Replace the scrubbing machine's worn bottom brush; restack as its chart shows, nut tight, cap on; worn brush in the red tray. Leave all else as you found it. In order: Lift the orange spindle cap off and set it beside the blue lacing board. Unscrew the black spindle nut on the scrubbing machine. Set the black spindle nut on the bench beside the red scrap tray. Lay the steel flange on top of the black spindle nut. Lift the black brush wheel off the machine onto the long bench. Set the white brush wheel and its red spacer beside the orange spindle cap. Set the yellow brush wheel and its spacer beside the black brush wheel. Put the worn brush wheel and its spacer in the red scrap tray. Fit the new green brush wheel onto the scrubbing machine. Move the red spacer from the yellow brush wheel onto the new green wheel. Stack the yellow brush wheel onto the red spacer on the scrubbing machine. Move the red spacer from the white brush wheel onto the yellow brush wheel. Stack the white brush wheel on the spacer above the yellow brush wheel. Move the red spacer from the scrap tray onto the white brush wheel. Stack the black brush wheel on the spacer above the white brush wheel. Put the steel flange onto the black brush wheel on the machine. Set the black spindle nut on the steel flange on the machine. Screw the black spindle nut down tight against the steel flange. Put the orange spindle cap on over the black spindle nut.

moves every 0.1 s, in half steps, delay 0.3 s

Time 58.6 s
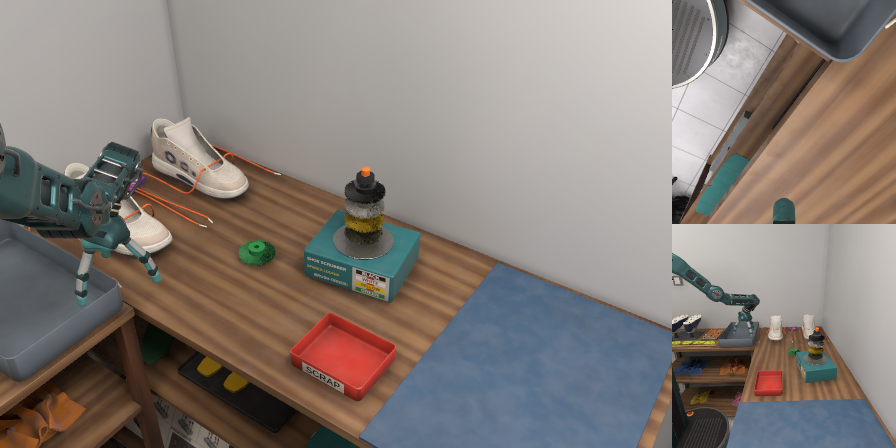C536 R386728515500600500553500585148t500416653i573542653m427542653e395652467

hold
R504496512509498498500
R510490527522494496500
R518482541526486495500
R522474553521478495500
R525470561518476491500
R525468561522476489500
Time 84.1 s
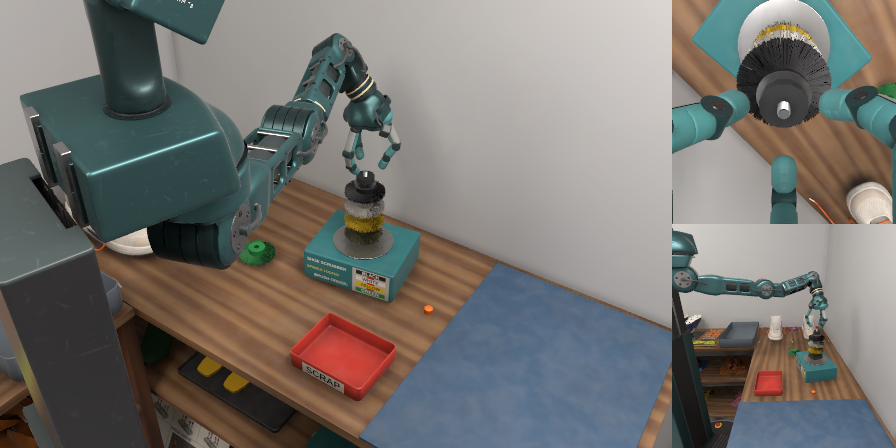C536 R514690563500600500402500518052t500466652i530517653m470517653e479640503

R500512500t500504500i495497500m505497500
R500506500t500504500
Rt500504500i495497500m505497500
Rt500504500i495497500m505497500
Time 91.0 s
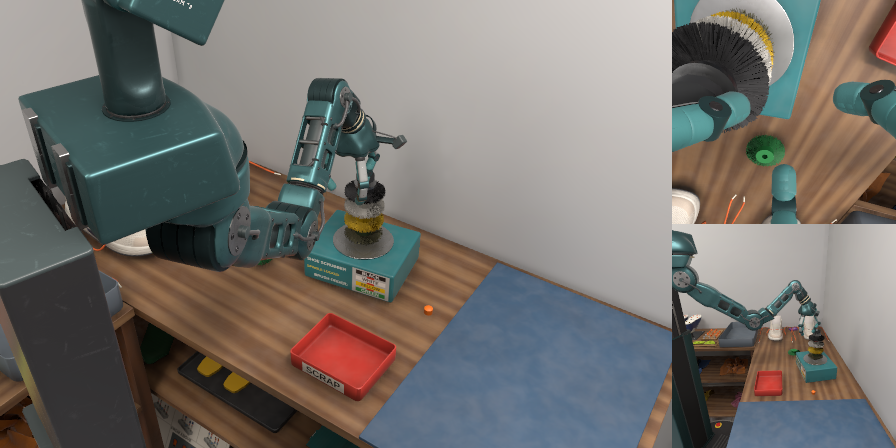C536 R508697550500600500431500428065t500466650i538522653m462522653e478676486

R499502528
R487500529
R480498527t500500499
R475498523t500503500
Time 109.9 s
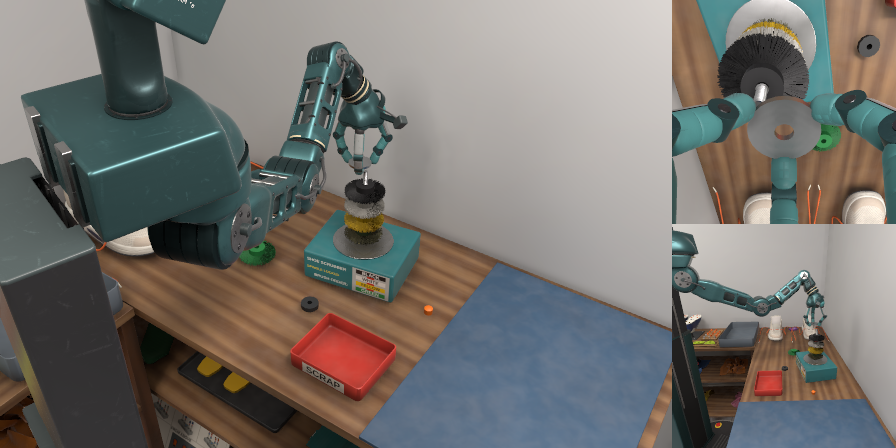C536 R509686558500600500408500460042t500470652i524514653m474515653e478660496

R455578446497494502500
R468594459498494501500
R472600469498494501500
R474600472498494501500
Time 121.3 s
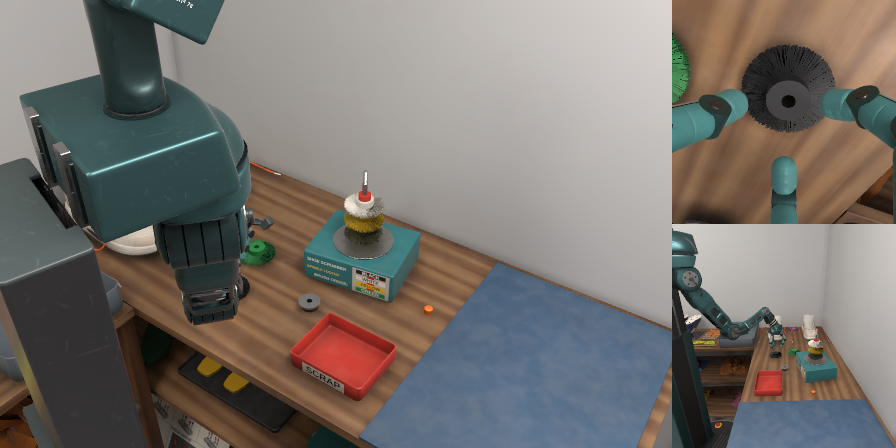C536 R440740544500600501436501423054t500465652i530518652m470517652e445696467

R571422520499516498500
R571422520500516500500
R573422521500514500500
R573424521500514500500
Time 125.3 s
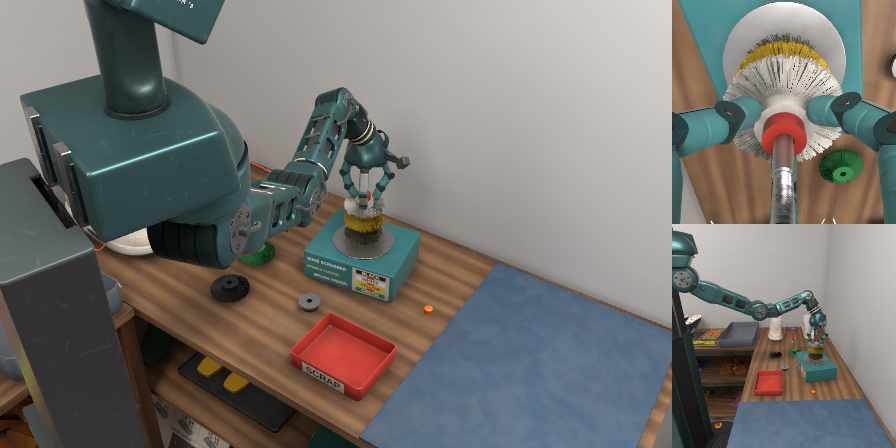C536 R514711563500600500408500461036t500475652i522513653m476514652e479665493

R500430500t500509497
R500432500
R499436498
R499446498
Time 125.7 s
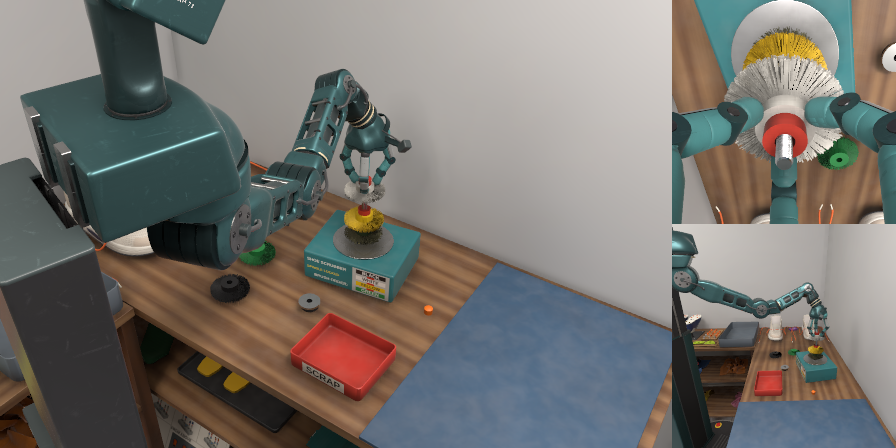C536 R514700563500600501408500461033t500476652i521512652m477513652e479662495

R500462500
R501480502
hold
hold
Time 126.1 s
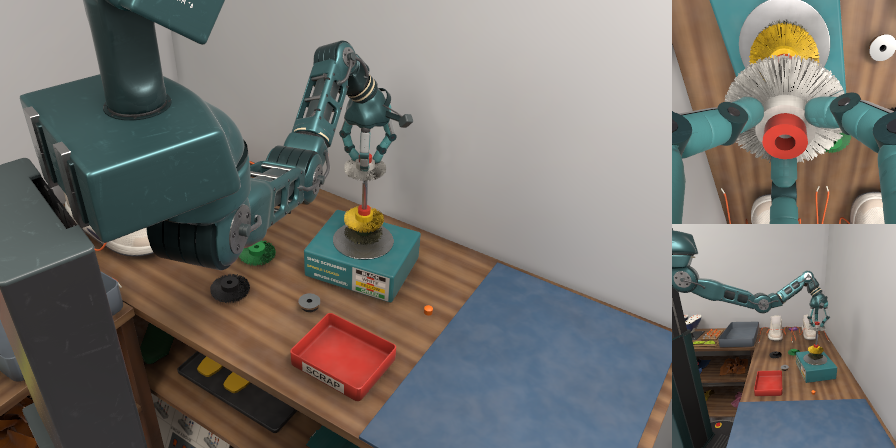C536 R514686563500600500408500461033t500476652i521512652m477513652e480655498

R505498484
R514494465500502500500
R525494442500506500500
R533496424500508500500
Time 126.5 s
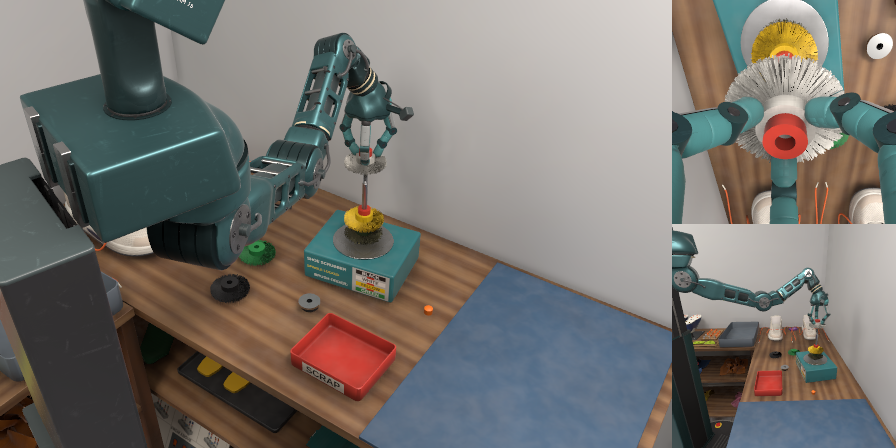C536 R514684563500600500408500461033t500476652i521512652m477513652e480654498

R536510414498508501500
R536528414498510501500
R532552422498512501500i491494496m509493496
R528570433497512500500i491494496m509493496
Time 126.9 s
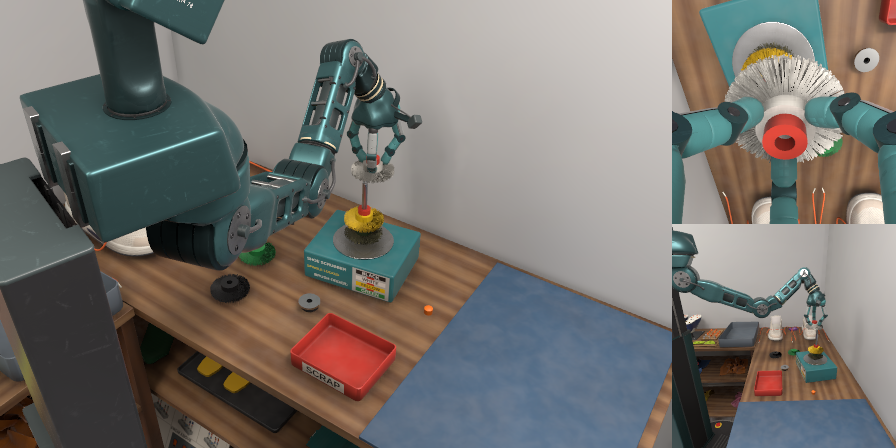C536 R518683551500600501407501464033t500476652i521512652m477513652e483662493

R523586443497512500500i491494496m509493496
R522594452500512500500i491494496m509493496
R520596456500512500500i491494496m509493496
R520596456499512498500i491494496m509493496
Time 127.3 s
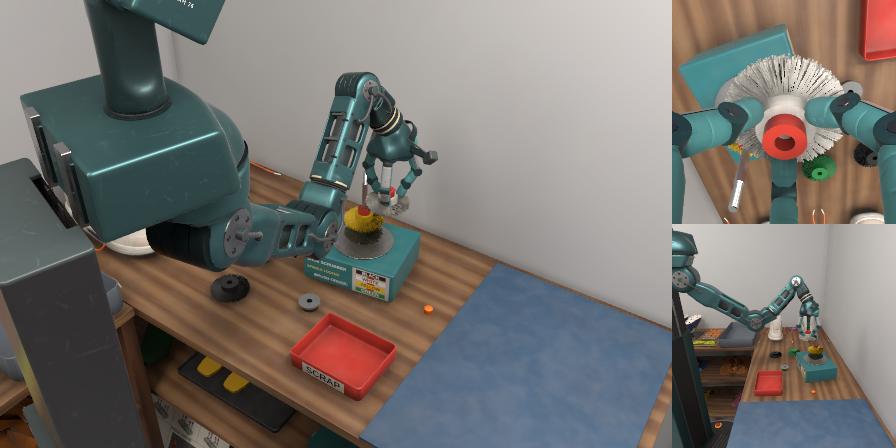C536 R524691536500600500404500471033t500476652i521512652m477513652e486676483

R518596454499512498500i491494496m509493496
R517596455500512500500i491494496m509493496
R516598458500510500500i491494496m509493496
R516598464500510500500i491494496m509493496
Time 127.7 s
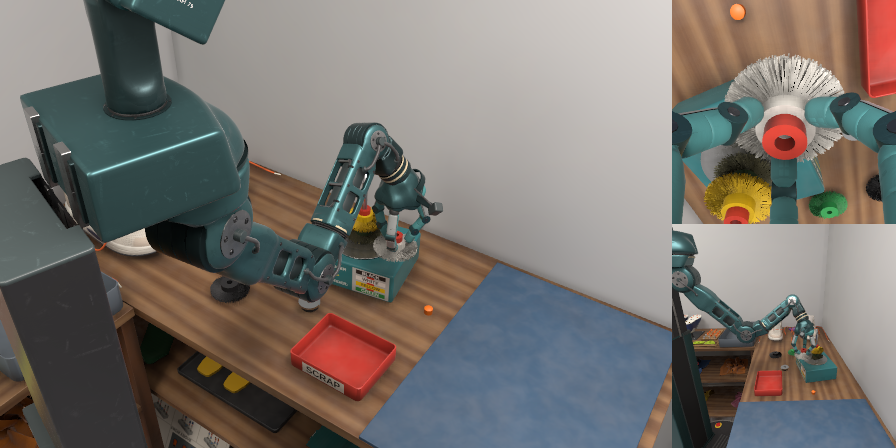C536 R529714524500600500402500481033t500476652i521512652m477513652e484689471

R511592472500508500500i491494496m509493496
R509584481500506500500i491494496m509493496
R503572490i491494496m509493496
R500560497i491494496m509493496
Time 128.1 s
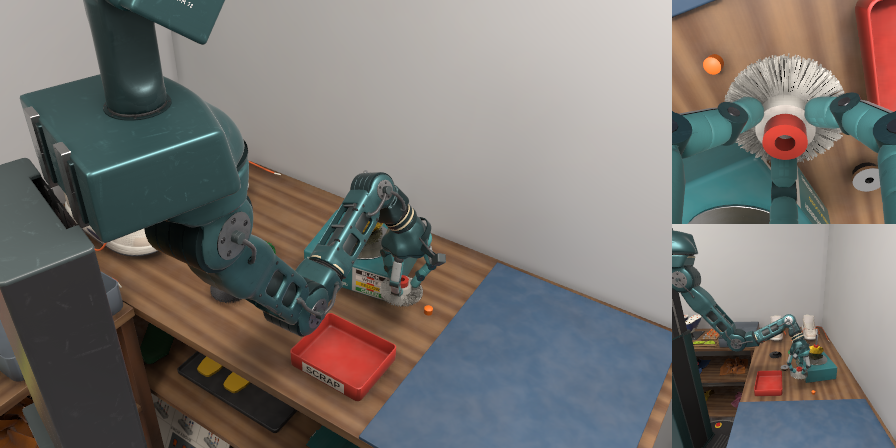C536 R533735515500600499401500489033t500476652i521512652m477513652e481696460

R500542500i491494496m509493496
R500526500502500499500t500507497i493495497m507494497
R500514500t500502499i498498499m502498499
Rt500499500i501500500m499500500
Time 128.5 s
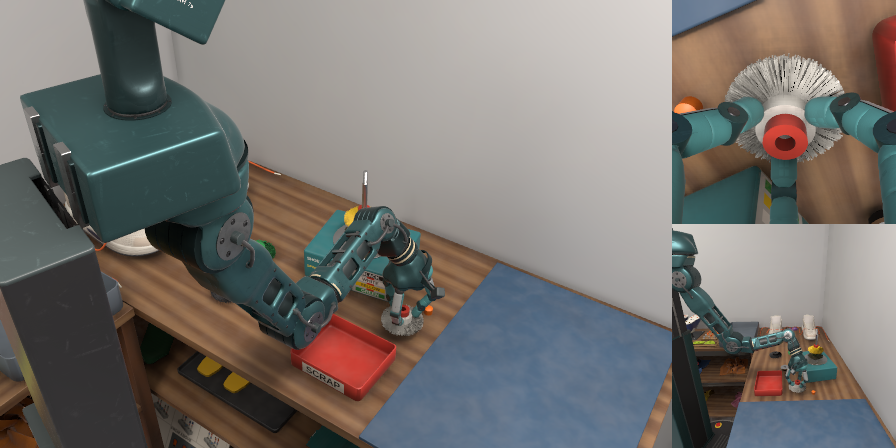C536 R534752512499600499400499492033t500476652i521512652m477513652e480699457

R500500500t500499500i501501500m499501500
Rt500498500i501501500m498501500
Rt500498500i502501500m498501500
Rt500494500i504502500m496502500
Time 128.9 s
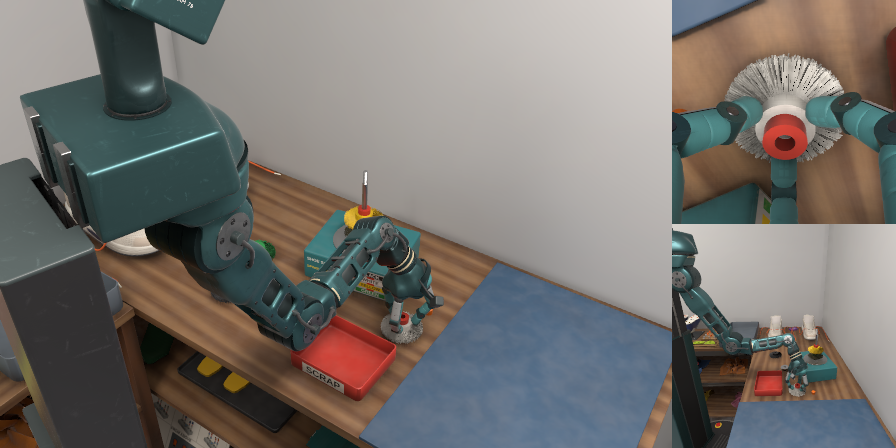C536 R534756512500600500400500492035t500475652i522512652m476514652e480699456

Ri504503500
Rm499501500
R500496500t500498500i503502500m499501500
R500478500t500493500i507504500m494503500
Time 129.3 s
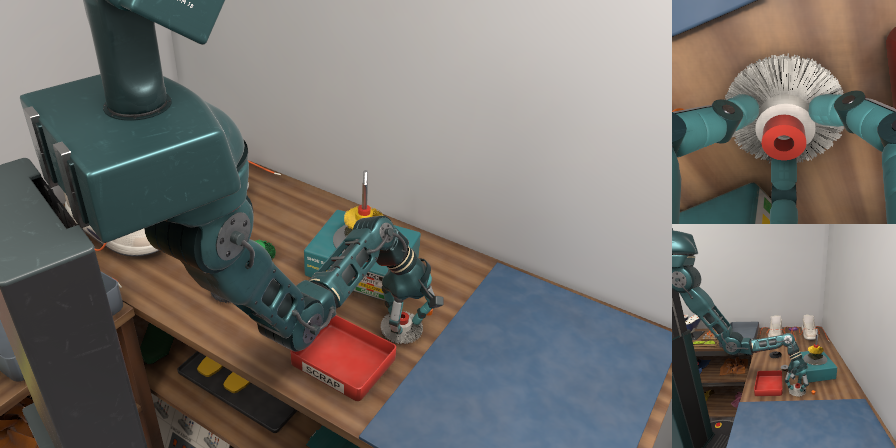C536 R534755512500600500400500492042t500472653i524514652m474515652e480699456

R498456501502498499500t500488500i511506500m490506500
R492430503504494499500t500484500i514508500m486508500
R484412505504492499500t500483500i515509500m485509500
R469406512506488498500t500483500i516509500m484509500
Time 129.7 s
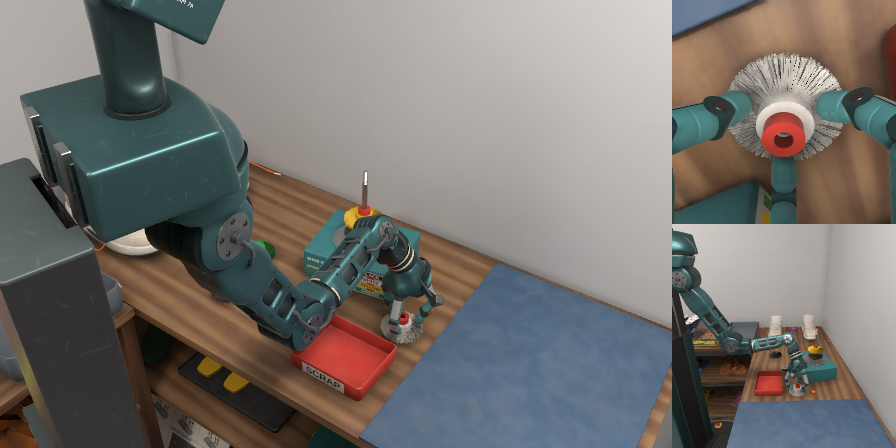C536 R534754512500600500400500492051t500466653i529517652m471517652e480699456

R458412521509484498500t500488500i512507500m488507500
R446420527510482497500m493504500
R438428531510482497500
R437436539512482499500
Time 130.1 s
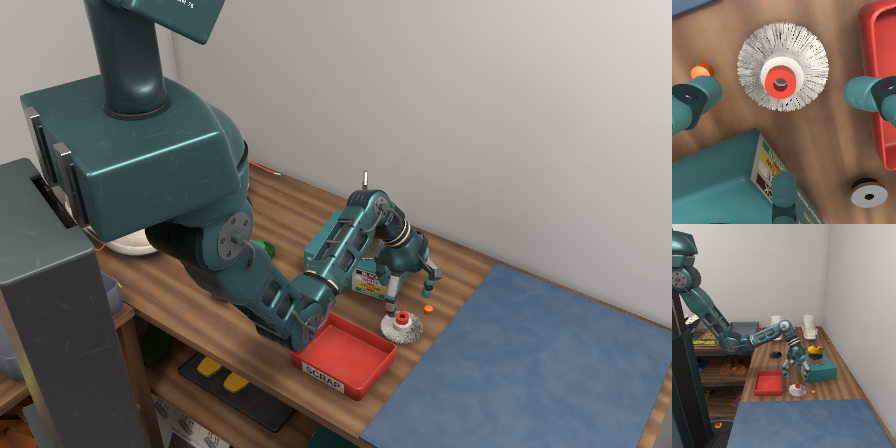C536 R530736514502600504401502486092t500445653i547527653m453527652e478699456

R441446551512482499500
R454470566510482497500
R470494577509484498500
R486512569507490500500
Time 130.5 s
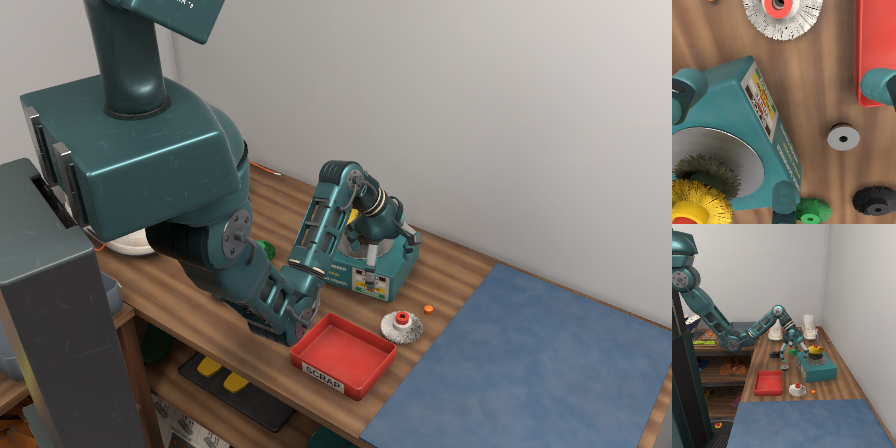C536 R518720521503599513404506473106t500439653i553531653m447531652e475699459

R498518551504496499500
R502512526
R502502509
hold
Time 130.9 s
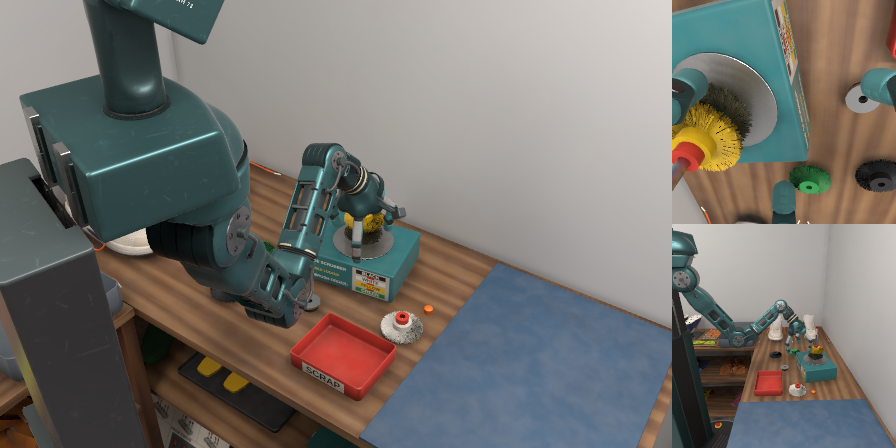C536 R511717537503598519408510463107t500439653i553531652m447531652e473696466

hold
R503504518
R504506539
R505510554
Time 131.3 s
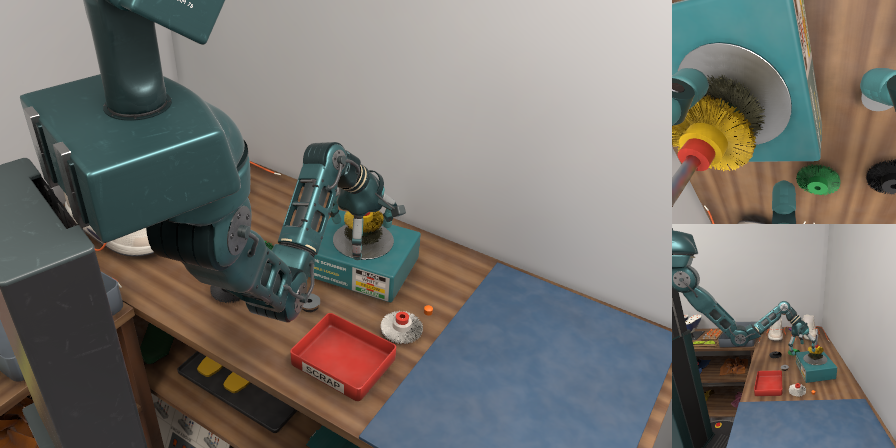C536 R511718540503598520408510462107t500439653i553531652m447531652e473695467

R506514555
R504516542
R503518525
R503522510
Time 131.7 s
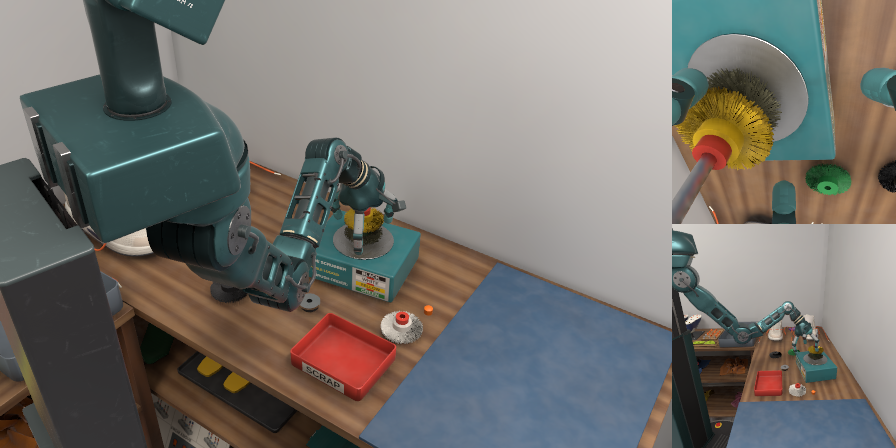C536 R512720547503598520408510462107t500439653i553531652m447531652e474691472

R501520502t500504500i498499500m503498500
R500514500t500510500i493496500m508496500
R500506500t500512500i490494500m511494500
R500502500i490494500m499500500
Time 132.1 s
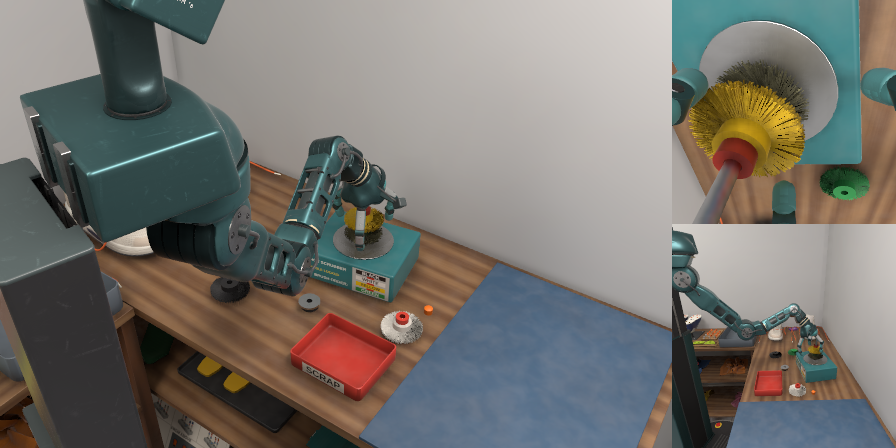C536 R513724554503598520408510462107t500439653i553531652m447531652e475688476

R500502500500498500500t500499500i498499500m505497500
Rt500503500i495497500m512493500
Rt500507499i491495499m519489499
Rt500509499m515491499
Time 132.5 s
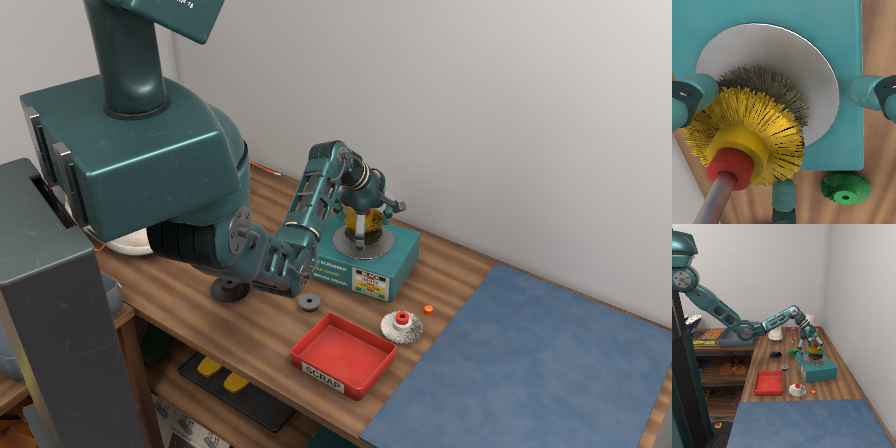C536 R513726554503598520408511463093t500446653i544526652m449529652e475688475

Rt500515498i490494498m518490498
R502500499
R502488499t500514499
R502474499i499499500
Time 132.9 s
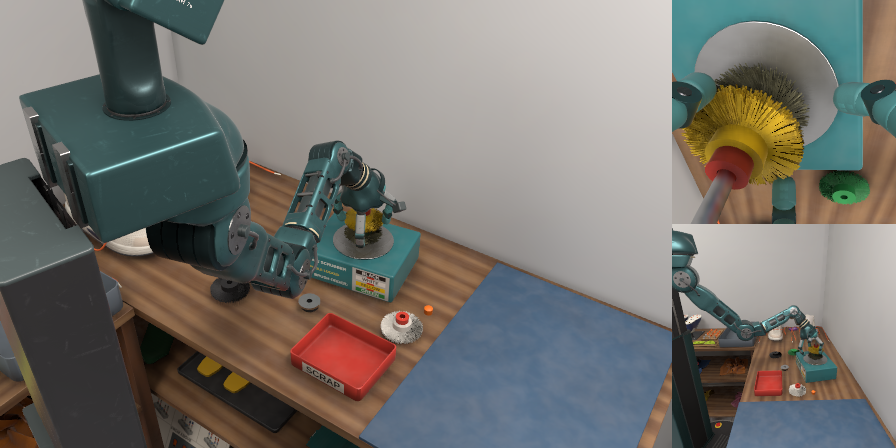C536 R513726554503598521408511462086t500444653i537521652m452528652e475689475

R502452499
R502438499
R500430500
R500428500
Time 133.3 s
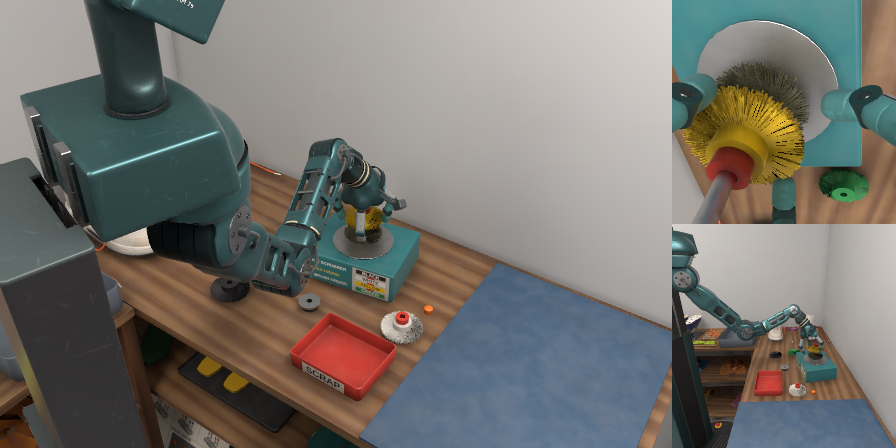C536 R513724554503598520408510462081t500445652i531518650m452528652e475688475

R502428499
R502428499
R502428499
R502432499
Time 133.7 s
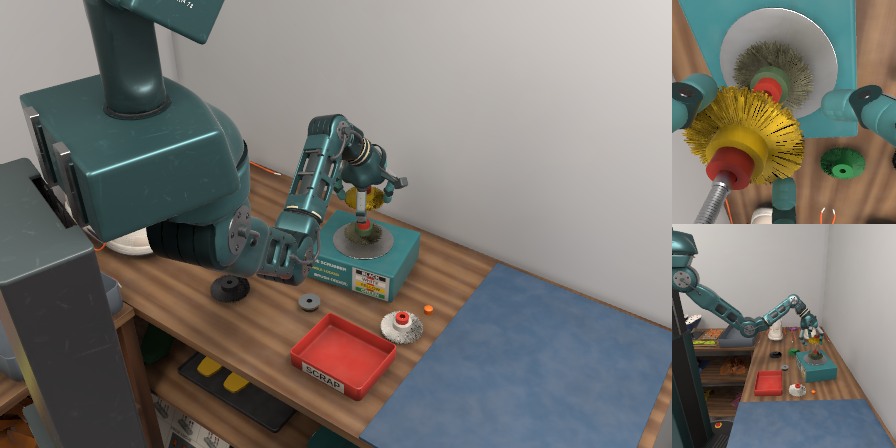C536 R513709554503598520408511462081t500445652i531518651m452528652e476684479

R499444498
R500458500
R500478500
R500494500
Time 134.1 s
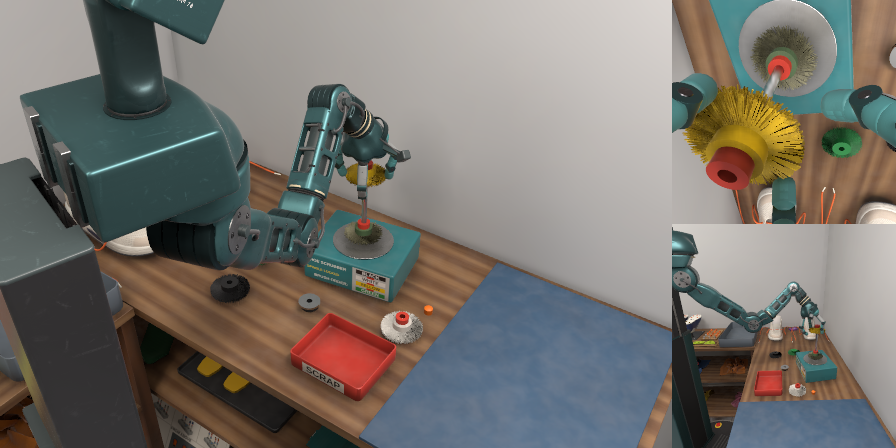C536 R513694554503598520408511462081t500445652i531518651m452528652e478678484

hold
Rm517488498
R496500498m517488498
R487498489m517488498
R473496477501498502500m517488498
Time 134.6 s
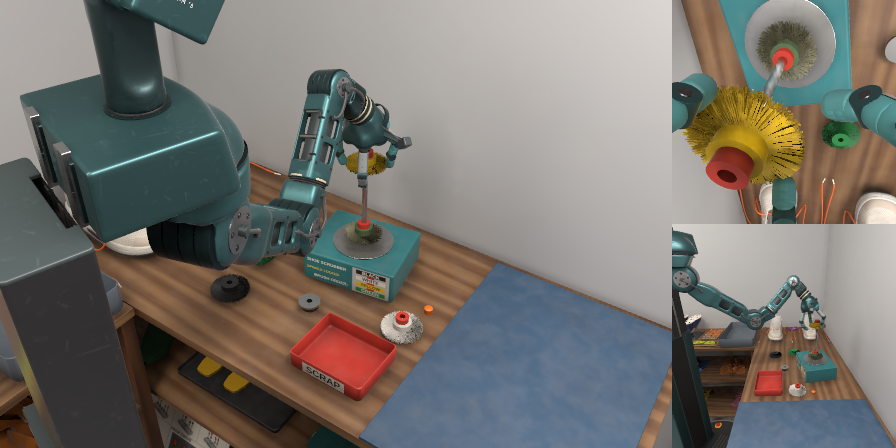C536 R513689554503598520408510462081t500445652i531518651m452528652e479675486

R455494459501494502500m517488498
R440494445500492500500m517488498
R428506436500490500500m517488498
R423522432500488500500m517488498
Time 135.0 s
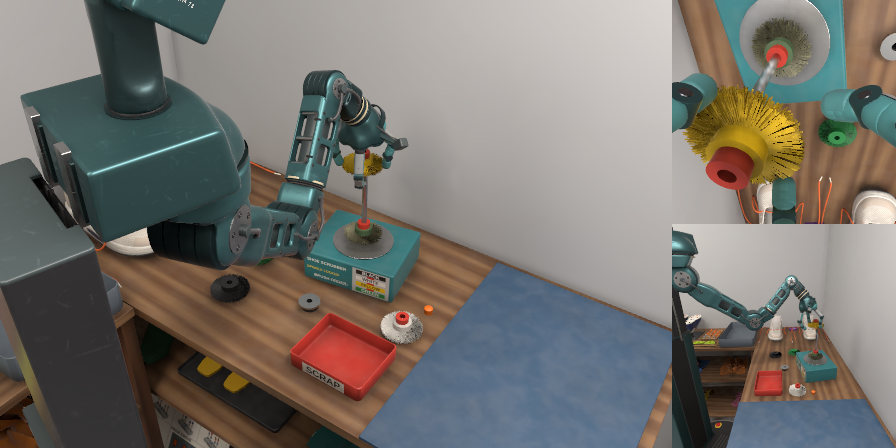C536 R510688552502598521408510461081t500445652i531518651m452528652e477677485

R428542436498488501500m517488498
R435560441498486501500m517488498
R441574447498486501500m517488498
R447582452500486500500m517488498
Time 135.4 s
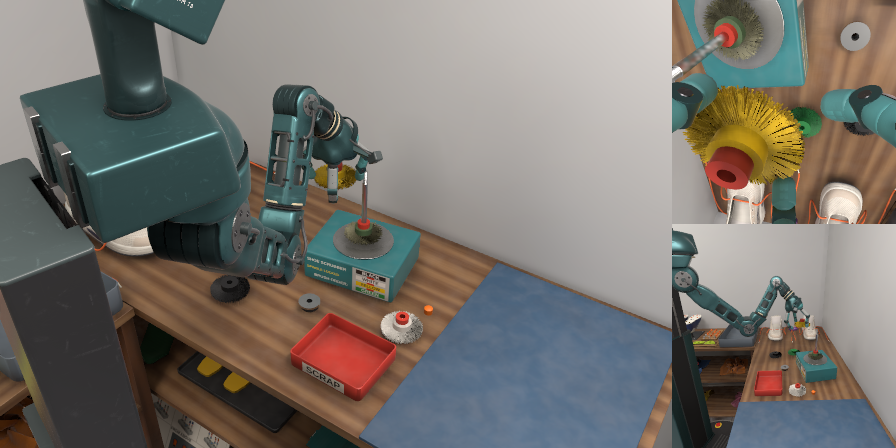C536 R495690539501598522411511455081t500445652i531518651m452528652e470687478

R450584455500488500500m517488498
R450584455500488500500m517488498
R450584455500486500500m517488498
R450584455501486502500m517487498
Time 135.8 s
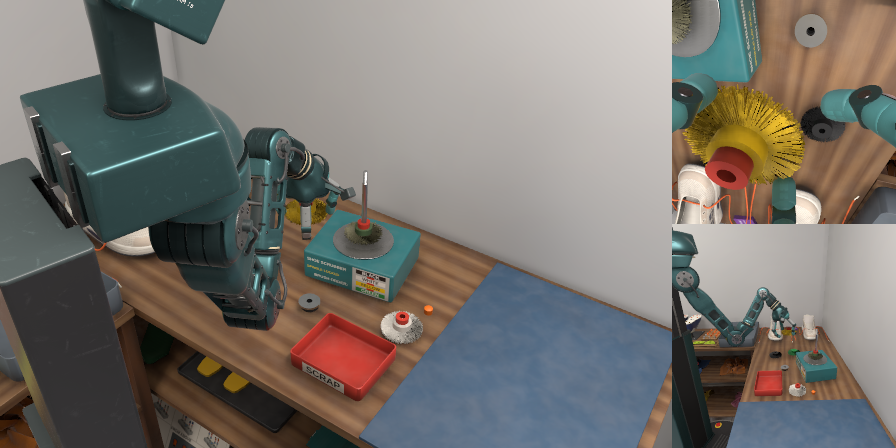C536 R482705528499598522417511446081t500445652i531518651m452528652e462699462

R451584457500488503500m517487498
R454584457500488500500m517487498
R460584462500488500500m516487498
R468582469501490502500m516487498
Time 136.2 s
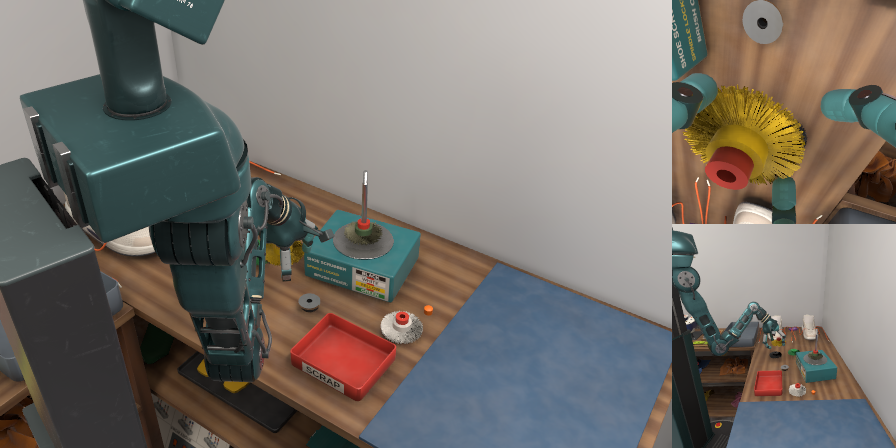C536 R470723518497598522422511438081t500445652i531518651m452528652e457707441

R477578482501494502500m516487498
R487574489m516487498
R494566495m516487497
R498554497497500500500m516487497
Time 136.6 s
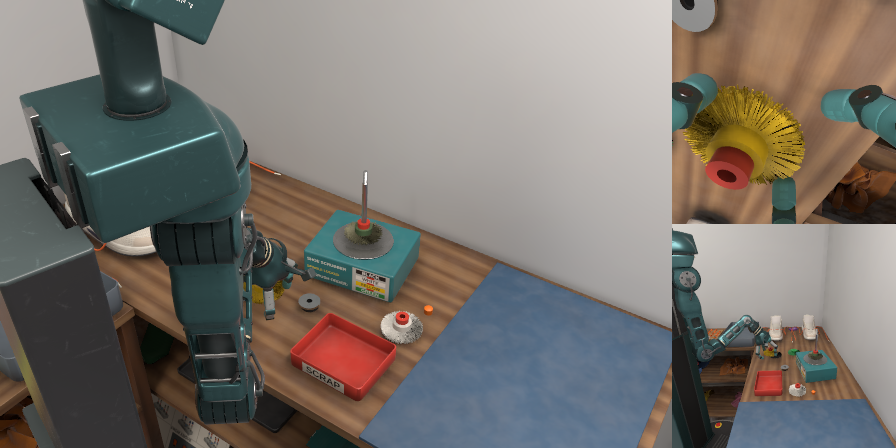C536 R461741510495598521428511432081t500445652i531518651m452528652e456710424

R498534501488498497500m516487498
R500516503481500494500t500510500m512490499
R499506506474500492500t500503500m504497500
R498504504472500493500t500499500m499500500
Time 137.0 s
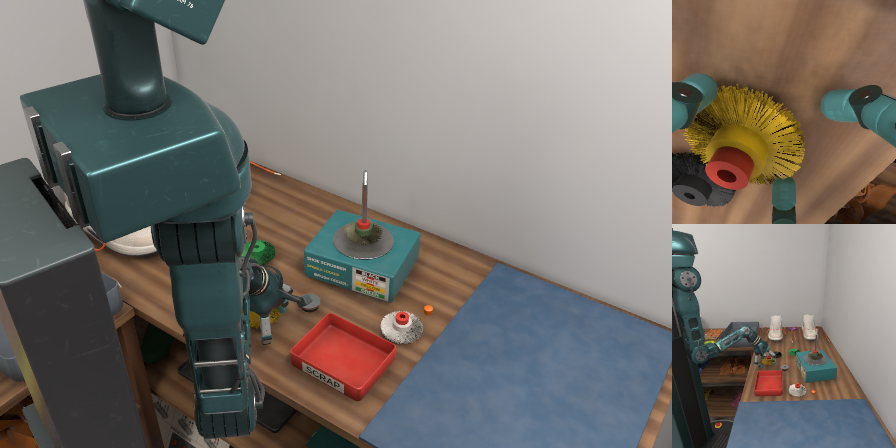C536 R459756509494598520428510431081t500445652i531518651m452528652e457710420

R500502503482500496500t500499500i501501500m499501500
Rt500499500i502501500m499501500
Rt500498500i503502500m499501500
Rt500495500i507504501m496503500
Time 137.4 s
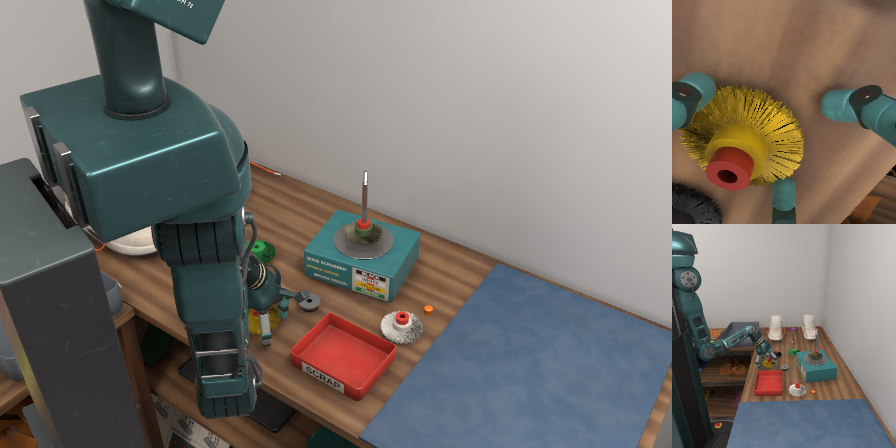C536 R459759509499600503429501430083t500443652i531518651m451528652e455709430

Rt500491500i516509501m492505500
Rt500494500i520511501m494504500
Rt500498500m498501500
Rt500503500m502499500
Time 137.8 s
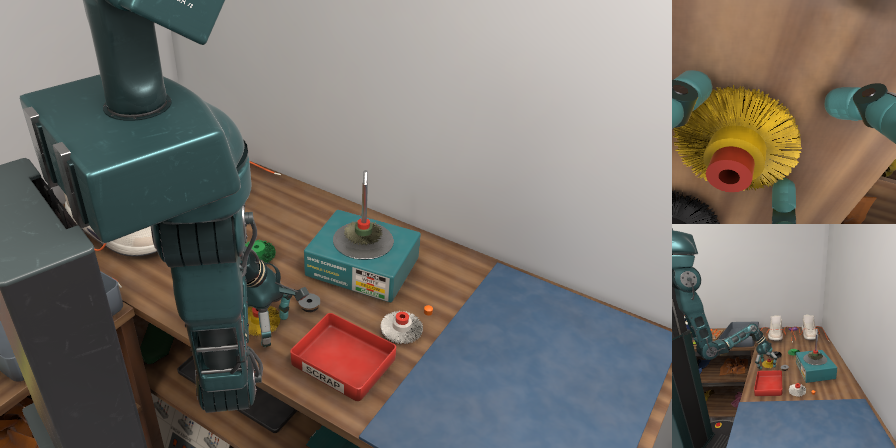C536 R459759509499600500429500430089t500440653i534520651m449530652e455709431

R500494500t500504500m503498500
R500474500
R503450500502504499500m502499500
R515426504504508499500
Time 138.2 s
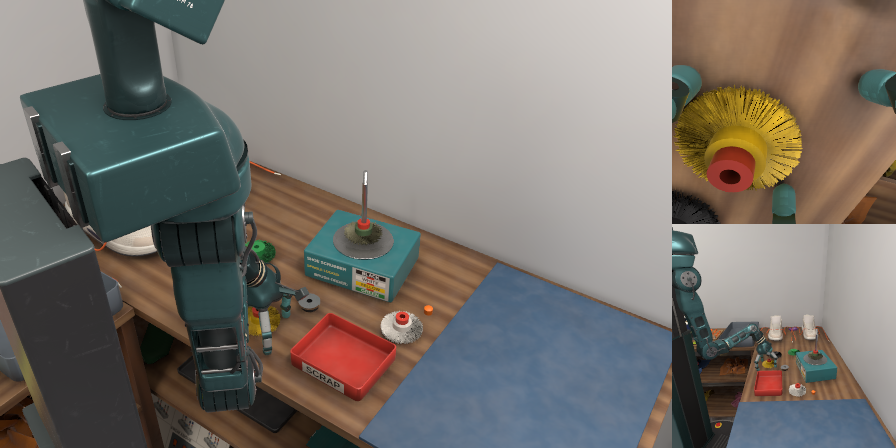C536 R459759509499600500429500430111t500435653i553530652m444533652e455709431

R530412510506510501500
R555418517506512501500
R575432524507514500500
R587448531508516501500
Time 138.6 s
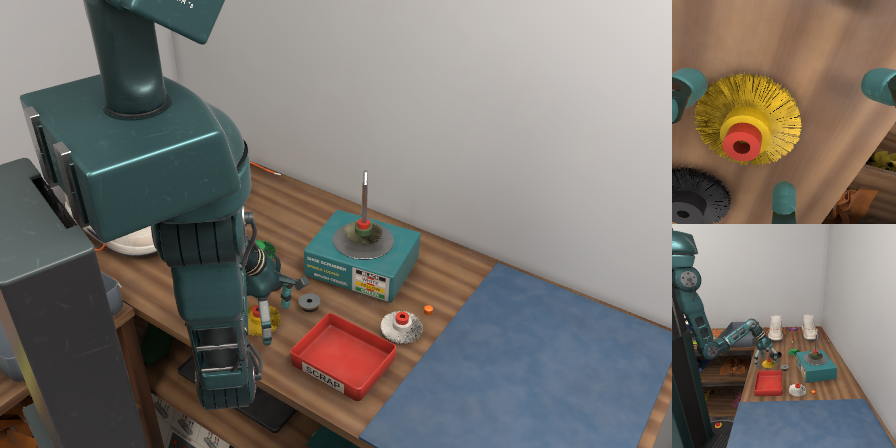C536 R461749509500600502427501432107t500438653i554531652m446531652e455709433

R595458535508518501500
R596462533509518498500
R595462535509516498500
R594466540510516500500
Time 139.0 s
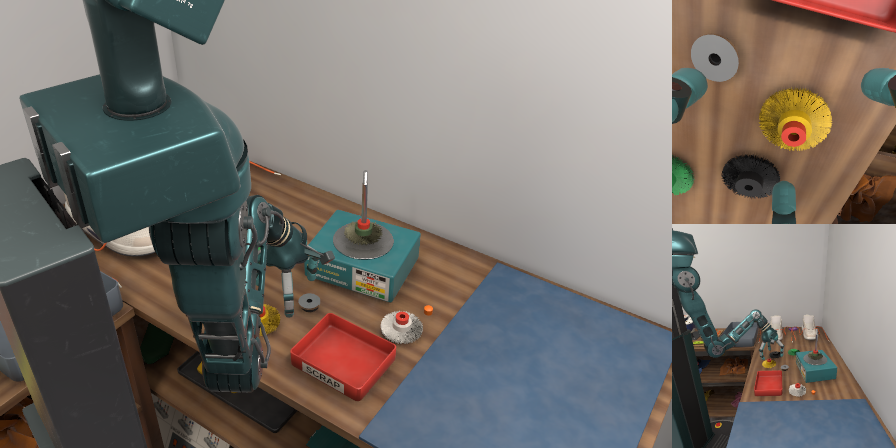C536 R475733514499600508420504440107t500438653i554531652m446531652e458708441

R590474548510518500500
R576492563509516498500
R561508577507514500500
R538520572507510500500
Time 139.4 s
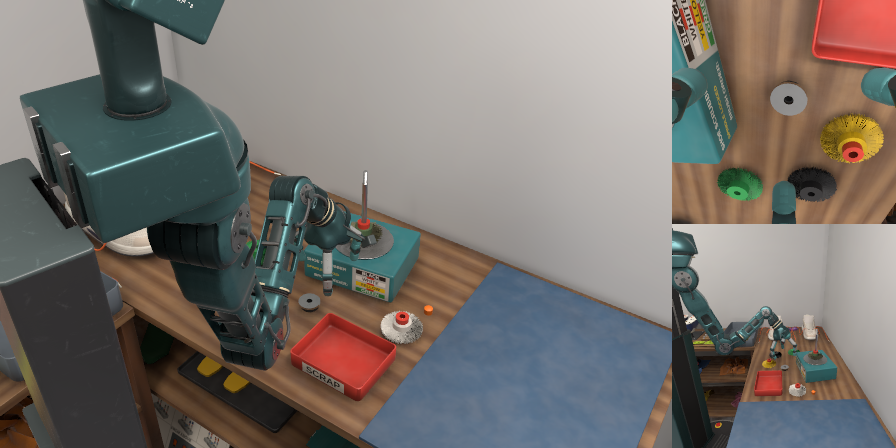C536 R497725522500599514413507451107t500438653i554531652m446531652e465704451

R516522555504506499500
R502514530
R497504510502502499500
hold
